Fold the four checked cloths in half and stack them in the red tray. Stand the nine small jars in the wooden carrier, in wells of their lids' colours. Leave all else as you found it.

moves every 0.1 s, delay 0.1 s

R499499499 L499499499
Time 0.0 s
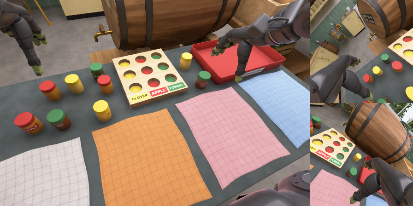C555 R556573337500600500466500594096t515488623i521606624m504606625r487607622l472604602e628530269 L434563327500600500534500406096t515512623i521394624m504394625r487393622l472396602e383541257 E480546

E510503
E535510
E568520
E597529
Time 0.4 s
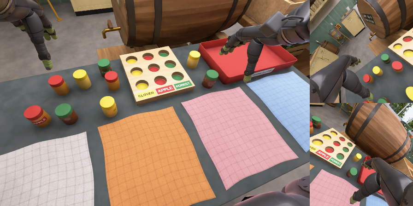C556 R564573333500600500474500596096t515488623i521606624m504606625r487607622l472604602e631530259 L442562332500600500526500404096t515512623i521394624m504394625r487393622l472396602e386541267 E484548

E613533
E611532
E592527
R499498499 E559517
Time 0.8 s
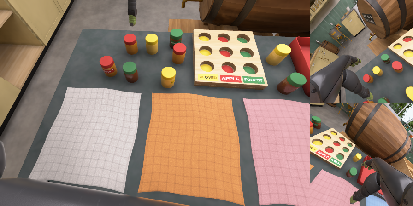C564 R603571295500600500520500598096t515488623i521606624m504606625r487607622l472604602e630527199 L493560349500600500481500402096t515512623i521394624m504394625r487393622l472396602e414538316 E511555

hold
hold
hold
hold
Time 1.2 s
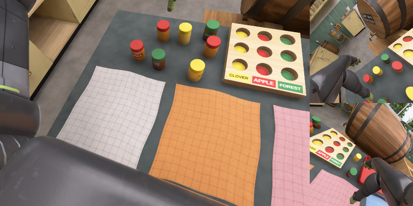C566 R611570280500600500534500594096t515488623i521606624m504606625r487607622l472604602e624527181 L510559350500600500466500406096t515512623i521394624m504394625r487393622l472396602e427538328 E520558

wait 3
E486499
E460497
E426493
E395490
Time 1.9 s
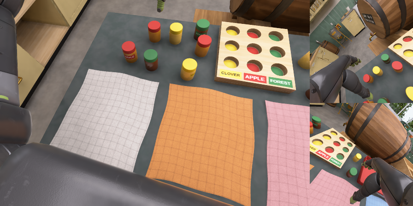C566 R606570290500600500525500597096t515488623i521606624m504606625r487607622l472604602e628527192 L500559350500600500475500403096t515512623i521394624m504394625r487393622l472396602e419538321 E514557

E372488
E361487
E362487
E376488
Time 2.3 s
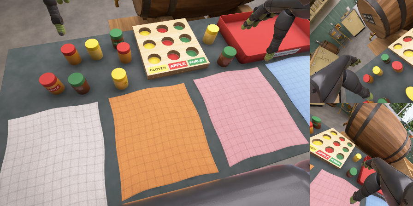C563 R553571341500600500464500593096t515488623i521606624m504606625r487607622l472604602e627528273 L432560328500600500536500407096t515512623i521394624m504394625r487393622l472396602e383539257 E479554

E401490
L500499498 E436493
hold
hold
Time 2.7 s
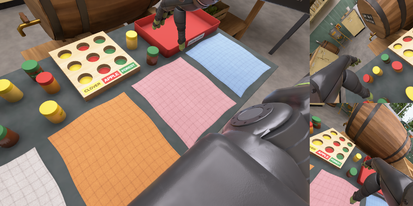C559 R515572352500600500436500576096t515488623i521606624m504606625r487607622l472604602e607529312 L404562300500600500565500424096t515512623i521394624m504394625r487393622l472396602e381540217 E459552

hold
hold
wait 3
E489494
E463479
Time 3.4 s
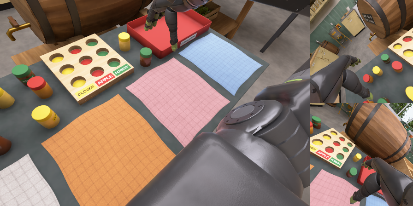C558 R512572352500600500434500575096t515488623i521606624m504606625r487607622l472604602e605529315 L403562297500600500566500425096t515512623i521394624m504394625r487393622l472396602e381540214 E458552

E429460
E399442
E383433
E385434
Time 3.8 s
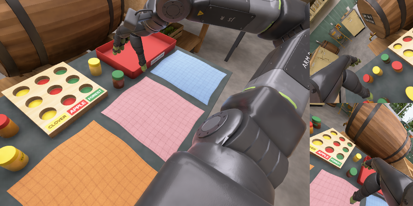C546 R474576348500600500414500550096t515488623i521606624m504606625r487607622l472604602e574533342 L387566261500600500586500450096t515512623i521394624m504394625r487393622l472396602e393544176 E440542

E404446
E438465
hold
hold
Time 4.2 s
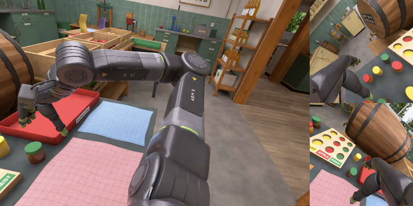C530 R431582327500600500401500513096t515488623i521606624m504606625r487607622l472604602e526539360 L385571214500600500599500487096t515512623i521394624m504394625r487393622l472396602e423550138 E417529

hold
hold
hold
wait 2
B494501500
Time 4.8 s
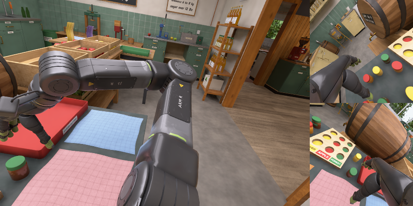C529 R429582326500600500401500511096t515488623i521606624m504606625r487607622l472604602e523539361 L385572212500600500599500489096t515512623i521394624m504394625r487393622l472396602e425550136 E416528

B483503500
B469506500
B457509500
B448511500
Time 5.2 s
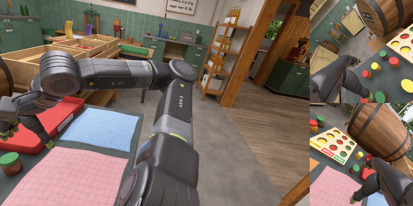C529 R430583325501600500401501511096t515488623i521606624m504606625r487607622l472604602e523539361 L386572211501600500599499489096t515512623i521394624m504394625r487393622l472396602e425550135 E416528

B443512501
B443511501
B446511500
B451510500
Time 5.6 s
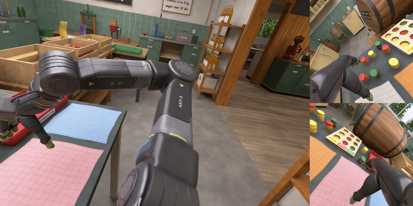C529 R429582326500600500401500511096t515488623i521606624m504606625r487607622l472604602e519539362 L385572212500600500599500489096t515512623i521394624m504394625r487393622l472396602e422550137 E416528

B461508500
B473505500
B487502500
hold
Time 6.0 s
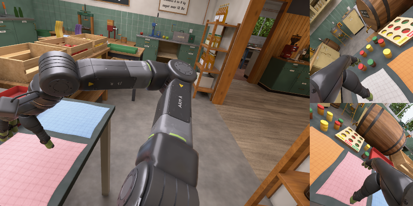C529 R428582326499600500401499511096t515488623i521606624m504606625r487607622l472604602e520539362 L385571212500600500599500489096t515512623i521394624m504394625r487393622l472396602e423550137 E416528

hold
hold
hold
hold
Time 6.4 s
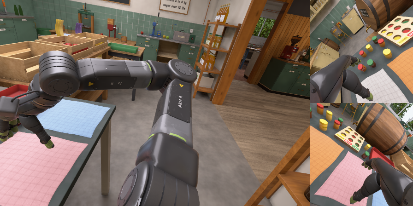C529 R429583326500600500401500511096t515488623i521606624m504606625r487607622l472604602e523539361 L385572212500600500599500489096t515512623i521394624m504394625r487393622l472396602e426550136 E416528

hold
hold
hold
hold
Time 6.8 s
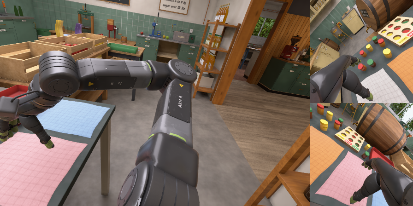C529 R429582326500600500401500511096t515488623i521606624m504606625r487607622l472604602e523539361 L385572212500600500599500489096t515512623i521394624m504394625r487393622l472396602e425550136 E416528

hold
hold
E511508
E537525
E570548
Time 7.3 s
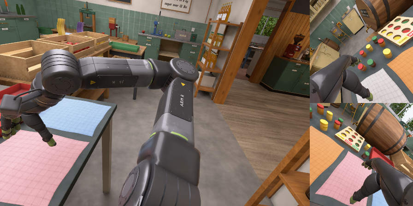C531 R434582329500600500401500516096t515488623i521606624m504606625r487607622l472604602e529538360 L384571217500600500599500484096t515512623i521394624m504394625r487393622l472396602e421549140 E419530

E602570
E622585
E628589
E616581
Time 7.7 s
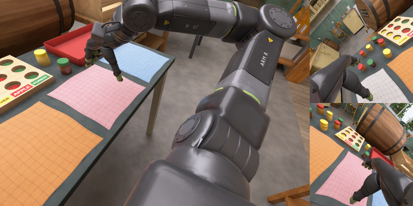C554 R488574351500600500420500560096t515488623i521606624m504606625r487607622l472604602e586530334 L392563276500600500580500440096t515512623i521394624m504394625r487393622l472396602e387541190 E446549

E591563
E556538
hold
hold
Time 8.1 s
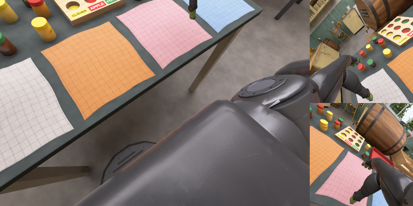C568 R524570353500600500442500581096t515488623i521606624m504606625r487607622l472604602e613526306 L410559309500600500558500419096t515512623i521394624m504394625r487393622l472396602e380537229 E464561

hold
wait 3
E502500
E517496
E544489
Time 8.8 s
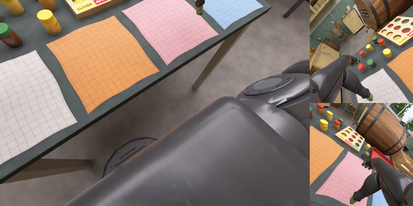C569 R526569352500600500444500583096t515488623i521606624m504606625r487607622l472604602e614526304 L411559311500600500557500418096t515512623i521394624m504394625r487393622l472396602e380537231 E465562

E579480
E608472
E628467
E633466
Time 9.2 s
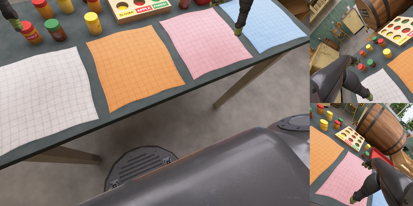C566 R558570339500600500469500595096t515488623i521606624m504606625r487607622l472604602e629527268 L436559332500600500531500405096t515512623i521394624m504394625r487393622l472396602e384538264 E481558

E624469
E602474
E568483
hold
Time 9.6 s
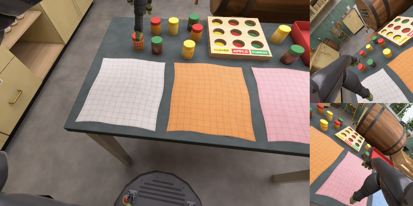C558 R607572287500600500526500597096t515488623i521606624m504606625r487607622l472604602e627529188 L501562348500600500474500403096t515512623i521394624m504394625r487393622l472396602e420540320 E515549

hold
hold
hold
hold
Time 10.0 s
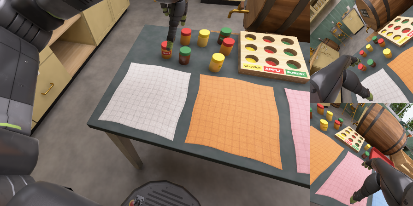C557 R611573277500600500534500594096t515488623i521606624m504606625r487607622l472604602e623530178 L511562347500600500466500406096t515512623i521394624m504394625r487393622l472396602e427541326 E520548

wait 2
Re504511502
Re509527505
Re511536509
Re509533511
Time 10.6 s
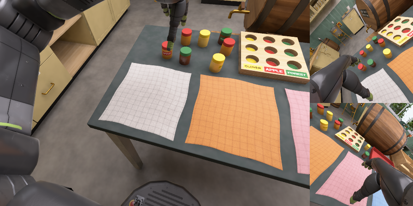C557 R611573277500600500534500594096t515488623i521606624m504606625r487607622l472604602e625534179 L511562347500600500466500406096t515512623i521394624m504394625r487393622l472396602e427541326 E520548

Re507527509
Re505520507
hold
Re503508504
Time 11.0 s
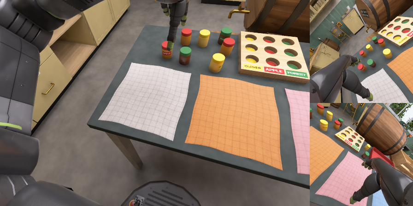C557 R611573277500600500534500594096t515488623i521606624m504606625r487607622l472604602e628546182 L511562347500600500466500406096t515512623i521394624m504394625r487393622l472396602e427541326 E520548

hold
hold
Re502503502
hold
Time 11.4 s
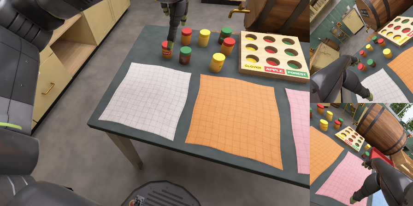C557 R611573277500600500534500594096t515488623i521606624m504606625r487607622l472604602e628547183 L511562347500600500466500406096t515512623i521394624m504394625r487393622l472396602e427540326 E520548

hold
hold
hold
hold
Re501500501
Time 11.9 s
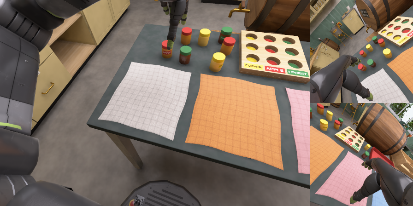C557 R611572277500600500534500594096t515488623i521606624m504606625r487607622l472604602e628547183 L510561347500600500466500406096t515512623i521394624m504394625r487393622l472396602e427540325 E520548

Re501501501
hold
hold
R493499502t500501500i500499500m500499500r500499500l500499500 L496500499t500499500i500501500m500501500r500501500l500501500
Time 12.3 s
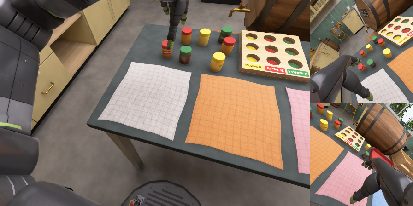C557 R611572277500600500534500594096t515488623i521606624m504606625r487607622l472604602e628548183 L510561346500600500466500406096t515512623i521394624m504394625r487393622l472396602e427540325 E520548

R487499505500499500500t500506501i500494501m500493500r500493500l500495503e505507514 L492502498t500494501i500506501m500507500r500507500l500505503
R479499509t500511501i500489501m500488500r500488500l500492504e505498517 L488504498500501500500t500488501i500511501m500512500r500512500l500508504e493500499
R473500512500498499500t500515501i500486501m500488500r500488500e505492522 L484505497t500485501i500514501m500512500r500512500e493503498
R463501517500498499500t500513500i500488500m500488500r500488500l501493503 L480508496t500487500i500512500m500512500r500512500l501507503e480509496
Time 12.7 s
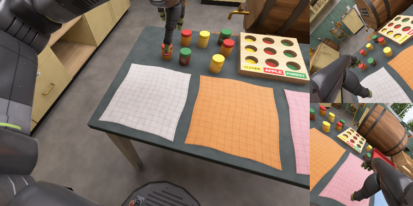C556 R607574280499600500533500594085t515496624i521596625m504597625r488597622l472598606e630551188 L508564347499600500466500406085t515503624i521404625m504403625r488403622l472402606e425542325 E520548

R452500523500497499500t500512500i500489500m500488500r500488500l501493503 L477509496500502499500t500488500i500511500m500512500r500512500l501507503e476508493
R445497527t500513500i500489500m500488500r500488500l500489503 L476507496t500487500i500511500m500512500r500512500l500511503
R446500525500497498500t500506500i500490500m500489500r500490500 L475509496500502500500t500494500i500510500m500511500r500510500
R454502522t500504500i500495500m500495500r500495500 L476510495t500496500i500505500m500505500r500505500
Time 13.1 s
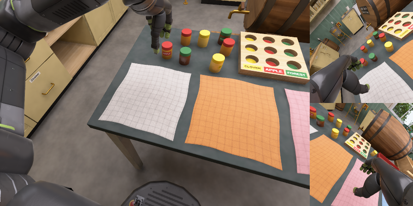C557 R591574288500600500530500595054t515513624i521581626m504582625r488582622l472587610e632546202 L499567345500600500464500407054t515487624i521419626m504418625r488418622l473413610e416545323 E520548

R458501520500497500500t500503500i500497500m500497500r500497500l500497500 L477509495500502500500t500497500i500503500m500503500r500503500l500503500
R459501519i500498500l500495500 L477508495t500493499i500504499l500505500
R458501520500497500500t501513498i500492499m500496499 L476509495500502500500t499500500i500501500l500500499
R458501520t500501500i500499500m500499500l500499499 L477510495t500496500i500502500m500502500l500502499
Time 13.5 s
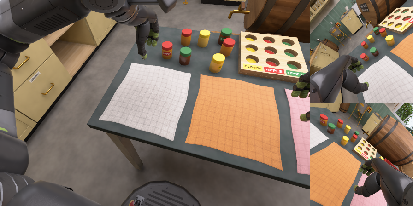C557 R574575296501600500527500596046t515516624i521576626m504578625r488578622l472581610e631543224 L490571343500600500462500408044t515482624i521424625m504422625r488422622l472419610e406548318 E520548

R458502520500497500500i500502500l500500499 L477509495500501500500t500502500i500498500m500501500l500501500
R459502520 L477509495500501500500t500501500i500499500
R459502520501498501500e476493544 L477508495500502500500
R459501520501497501500 L477509495
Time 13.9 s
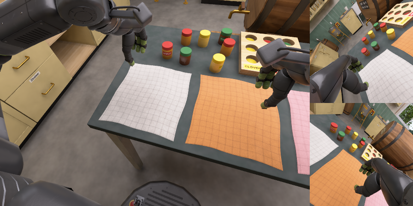C557 R557576305501600499524501597044t515517624i521577625m504577625r488578622l472580609e623540245 L481576342500600500460500408045t515483624i521423625m504423625r488422622l472420609e397550312 E520548

R458501520 L477510495500501500500
R459502520500497500500 L479512495500501500500
R459503519 L480513496500502500500
R460507518501498500500 L482515496
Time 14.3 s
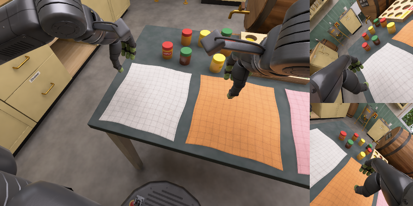C557 R539577314500600499520501598045t515517624i521577625m504577625r488578622l472580609e609538265 L471581340500600500458500409045t515483624i521423625m504423625r488422622l472420609e385553301 E520548

R460512516501498500500 L483517496500501500500
R463519514 L487519496
R467524511 L490520497500501500500
R472527508 L494520498
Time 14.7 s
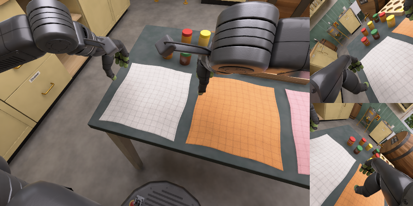C557 R525583320501600499518500598045t515517624i521577625m504577625r488578622l472580609e599539274 L466588339500600500457500410045t515483624i521423625m504423625r488422622l472420609e381553295 E520548

R478527504500499501500 L496518498
R483523502 L499515498
R487520501 L500512498
R491514500501500500500 L501509499
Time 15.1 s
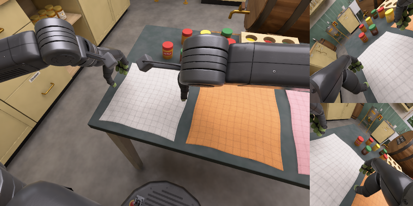C557 R516594323500600499517501599045t515517624i521577625m504577625r488578622l472580609e591545280 L464596339500600500456500410045t515483624i521423625m504423625r488422622l472420609e378555292 E520548

R494510500 L500506499
R497505500 L500503499
hold
hold
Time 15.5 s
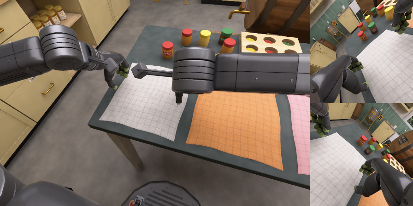C557 R514598323500600500517500599045t515517624i521577625m504577625r488578622l472580609e588548282 L464598339500600500456500410045t515483624i521423625m504423625r488422622l472420609e378555292 E520548

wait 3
R501498498 L501497498
R501497498
hold
hold
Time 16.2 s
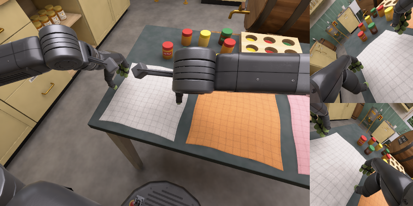C557 R514598323500600500517500599045t515517624i521577625m504577625r488578622l472580609e588547282 L464598339500600500456500410045t515483624i521423625m504423625r488422622l472420609e378555292 E520548

L501499499
hold
R501501498 L501500499
R501503498 L501503499
R502507499501500500500 L502506499
R502510500502500500500 L503510499501500500500
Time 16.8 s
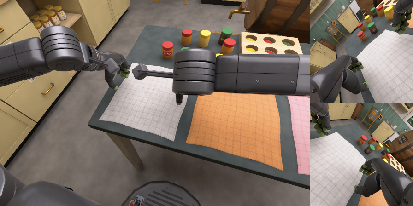C557 R514599323500600500517500599045t515517624i521577625m504577625r488578622l472580609e588548282 L464599339500600500456500410045t515483624i521423625m504423625r488422622l472420609e378556292 E520548

R502513499 L503512499
R502514499501500500500 L503513499501500500500
R502512499 L502511499
R501510499 L501510499
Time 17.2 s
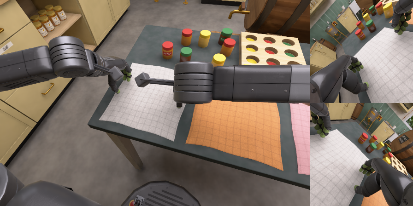C557 R515605323500600502517498598045t515517624i521577625m504577625r488578622l472580609e589551281 L465605339500600501456501410045t515483624i521423625m504423625r488422622l472420609e379557292 E520548

R500508498 L500507499
R500506499 L500505499
L500503499
R501501499
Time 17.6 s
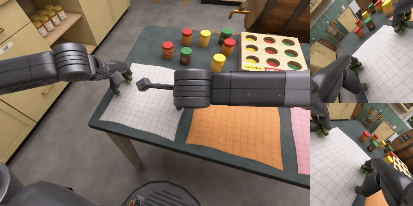C557 R515607323500600502517498598045t515516624i521577625m504577625r488578622l472580609e588553281 L465607339500600501456501410045t515483624i521423625m504423625r488422622l472420609e379558292 E520548

Lm500499500
L501500500
hold
Rt500503500i500497500m500497500r500497500l500496500 Lt500497500i500503500m500502500r500503500l500502500
Rt500505500i500495500m500495500r500495500l500493500 Lt500495500i500505500m500505500r500505500l500504500
